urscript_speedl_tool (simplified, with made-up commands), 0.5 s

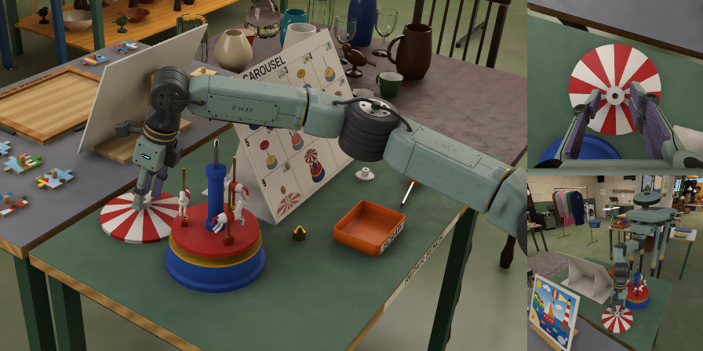R -202 779 1180, -24 97 8, 33 0 94, 44. Base. Camera 835, 2 52 85, 100 -4 0

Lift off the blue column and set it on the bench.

speedl(in_tool([-0.022, -0.025, -0.170, 0.01, 0.03, -0.05]), a=5)
rq_move(144)
set_base([0.000, 0.000, 0.000])
